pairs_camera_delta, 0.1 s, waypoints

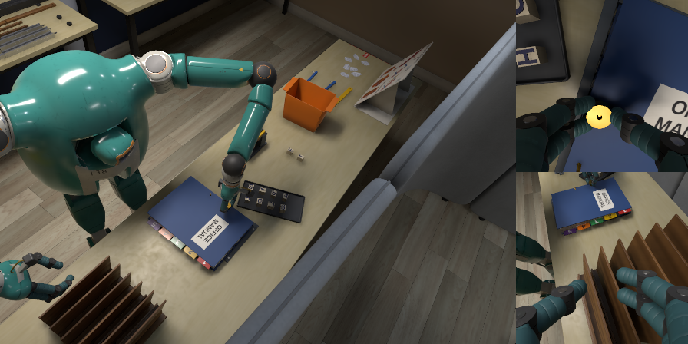R -469 242 851, 40 14 91, 60 70 -37, 29, tips 0 -24 145, 12 23 146, -12 23 146. L -110 121 1291, -15 61 78, -34 71 -62, 13, tips 0 15 144, 12 -15 146, -12 -16 146. Base. Camera 1152, 15 -60 -78

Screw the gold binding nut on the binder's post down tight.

R: position x=+0 y=+0 z=+0 grip=-1 thumb thumb_x=+0 thumb_y=+0 thumb_z=+0 index index_x=+0 index_y=+0 index_z=+0 middle middle_x=+0 middle_y=+0 middle_z=+0 | L: position x=+0 y=-1 z=-1 rotation rx=-3.7 ry=+14.5 rz=+17.8 grip=-13 thumb thumb_x=+0 thumb_y=-30 thumb_z=-17 index index_x=+0 index_y=+25 index_z=-12 middle middle_x=+0 middle_y=+24 middle_z=-11 | base forward=-1 left=+0 turn_left=+0.0
